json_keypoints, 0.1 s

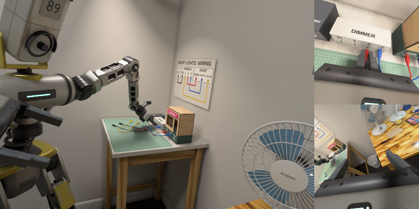R 370 -135 1090, 55 72 -43, 64 -69 -32, 110. L 195 731 854, 51 57 -65, 75 -66 0, 10. Base. Camera 704 -347 1256, -41 88 -21, 89 44 9
{"right": {"points": [303.6, -220.6, 1141.4, 328.0, -89.8, 1111.2, 411.9, -179.7, 1069.1]}, "left": {"points": [134.0, 662.9, 932.4, 206.1, 720.8, 854.4, 183.4, 741.0, 854.3]}, "base": [0.0, 0.0, 0.000]}

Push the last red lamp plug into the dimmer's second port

{"right": {"points": [303.6, -220.7, 1141.4, 328.0, -89.9, 1111.2, 411.9, -179.8, 1069.1]}, "left": {"points": [139.5, 668.5, 933.4, 207.6, 729.9, 855.3, 192.6, 743.2, 855.3]}, "base": [0.1, 0.2, 0.000]}
